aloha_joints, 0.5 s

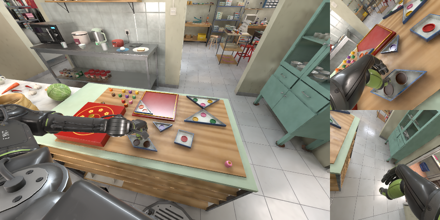R joints 98 119 -88 137 -106 68 -145, 288 -445 186, 0 0 -100, 97 -25 0, 15, tips 15 32 125, 21 62 125, 4 62 125, -12 62 122, -27 64 109. L joints 68 79 -95 137 31 -62 76, 372 278 45, 0 0 -100, -100 -3 0, 15, tips 15 -32 125, 21 -62 125, 4 -62 126, -13 -62 122, -28 -64 109. Torso joints 414. Base. Head 22 43. Camera 96 31 568, 67 28 -69, 38 -92 0
[1.194, 1.379, -1.654, 2.384, 0.538, -1.080, 1.329, 0.16, 0.015, -0.032, 0.125, 0.021, -0.062, 0.125, 0.004, -0.062, 0.126, -0.013, -0.062, 0.122, -0.028, -0.064, 0.109, 1.711, 2.082, -1.530, 2.399, -1.855, 1.195, -2.523, 0.16, 0.015, 0.032, 0.125, 0.021, 0.062, 0.125, 0.004, 0.062, 0.125, -0.012, 0.062, 0.122, -0.027, 0.064, 0.109, 0.414, 0.000, 0.000, 0.000, 0.392, 0.757]

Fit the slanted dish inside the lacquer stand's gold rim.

[1.160, 1.365, -1.673, 2.362, 0.482, -1.057, 1.358, 0.00, 0.015, -0.042, 0.125, 0.021, -0.053, 0.125, 0.004, -0.052, 0.125, -0.013, -0.051, 0.122, -0.028, -0.054, 0.109, 1.712, 2.081, -1.525, 2.398, -1.850, 1.200, -2.524, 0.15, 0.015, 0.032, 0.125, 0.021, 0.062, 0.125, 0.004, 0.061, 0.126, -0.013, 0.062, 0.122, -0.027, 0.064, 0.110, 0.412, 0.000, 0.000, 0.000, 0.390, 0.757]
